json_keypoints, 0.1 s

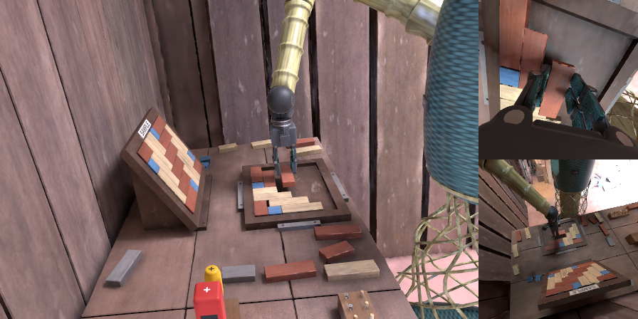R 575 -170 73, -1 0 -100, -97 -24 1, 39. Base. Camera 408 970 642, 25 -87 -42, -97 -23 -10
{"arm": {"points": [576.3, -169.4, 192.5, 603.6, -162.6, 72.2, 546.6, -176.6, 72.8]}, "base": [0.0, 0.0, 0.000]}

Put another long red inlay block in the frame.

{"arm": {"points": [577.8, -167.9, 192.3, 600.4, -162.1, 72.0, 552.6, -173.9, 72.5]}, "base": [0.1, 0.0, 0.000]}
